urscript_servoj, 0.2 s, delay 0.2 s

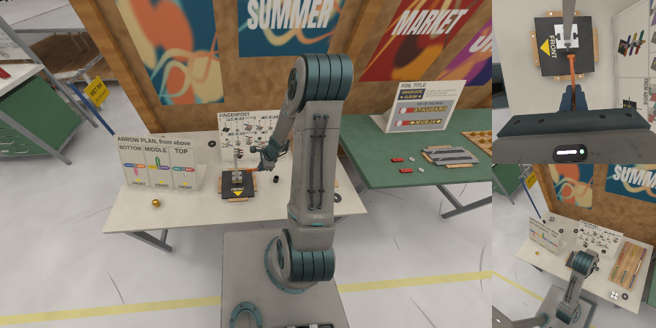R joints 2 34 0 126 51 22 38, 487 47 148, 12 28 -95, 99 1 13, 5. Torso joints 590. Base. Camera -2 146 833, 60 -3 -80, -6 -100 0
servoj([0.0332, 0.5888, -0.0053, 2.1952, 0.8918, 0.3763, 0.6621])
rq_move(244)
set_torso([0.590])
set_base([0.000, 0.000, 0.0000])

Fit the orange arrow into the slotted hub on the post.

servoj([-0.0039, 0.6015, 0.0441, 2.2143, 0.9331, 0.3161, 0.6678])
rq_move(254)
set_base([0.000, 0.000, -0.0001])
